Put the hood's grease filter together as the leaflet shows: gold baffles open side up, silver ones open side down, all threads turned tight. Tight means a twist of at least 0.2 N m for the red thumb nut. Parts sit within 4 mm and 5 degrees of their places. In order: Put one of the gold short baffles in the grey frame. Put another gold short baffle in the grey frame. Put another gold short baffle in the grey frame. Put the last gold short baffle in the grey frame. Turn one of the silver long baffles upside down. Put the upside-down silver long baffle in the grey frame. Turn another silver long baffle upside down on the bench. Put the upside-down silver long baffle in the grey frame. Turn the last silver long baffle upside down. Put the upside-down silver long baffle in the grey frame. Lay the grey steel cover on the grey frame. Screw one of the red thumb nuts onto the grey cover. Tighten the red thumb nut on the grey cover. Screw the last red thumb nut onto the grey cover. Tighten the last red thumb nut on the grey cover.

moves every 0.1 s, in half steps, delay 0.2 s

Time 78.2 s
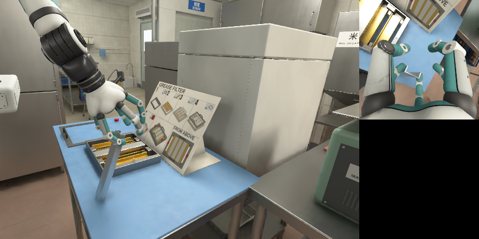C518 R464552385543585530533517407070t500457647i542486646m526535647r475535646l460486647e375420389

R548556535l502507499
R544562531r498493499
R538568526l502506499
R531572521r498493499
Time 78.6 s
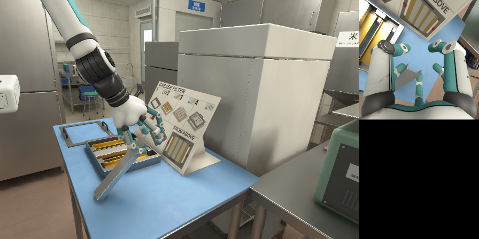C518 R476563393543585531533517407071t500457647i542486646m526535647r475536646l459487647e388427389

R524576516
R516576510
R508568506
R503554503
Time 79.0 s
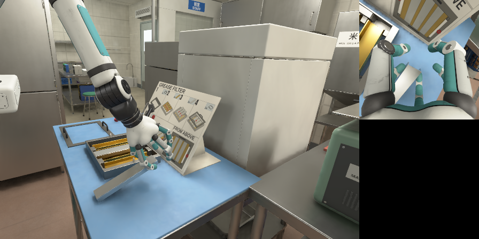C518 R483579398543585531533517407071t500457647i542486646m526535647r474536646l458486647e402438390

R498536501l502507498
R497522500
hold
Rr499493499l503507499
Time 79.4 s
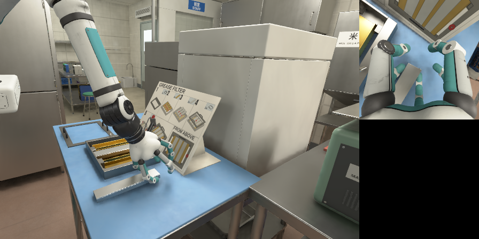C518 R484590399543585531533517407071t500457647i542486646m526535647r474536646l458486646e409447389

R497498500
Rl504507499
Rr499492499
Rr500492499
hold
R498496501l505507499
hold
R497496500
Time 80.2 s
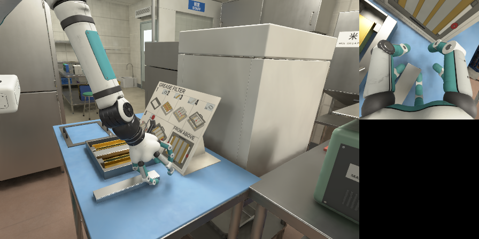C518 R484591399544585531533517407071t500457647i542486646m526535647r474536647l458487646e410448389

hold
Rr500492499
Rt500496500i503499500m502503500r498495499l501505499
R498498501t500493500i506498500m504506500r495498499l497504499
R500496503t500491500i508497500m505508500r493502499l493503499
R501494502r493502499l493502499
